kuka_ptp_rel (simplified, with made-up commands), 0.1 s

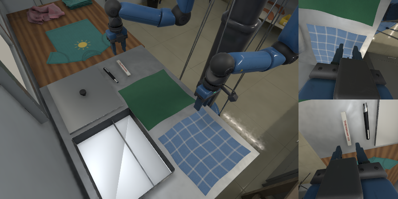R joints 36 -5 111 0 -106 -113, 339 -403 118, 0 1 -100, 97 -23 0, 46. L joints -23 -16 121 -1 -101 -77, 326 114 117, 7 -1 -100, -98 18 -7, 32. Torso joints 790. Base. Camera 787 235 729, -43 -39 -81, -69 72 2

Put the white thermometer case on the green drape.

R: PTP_REL {A1 0.97, A2 0.28, A3 -1.52, A4 0.00, A5 1.24, A6 -0.97}
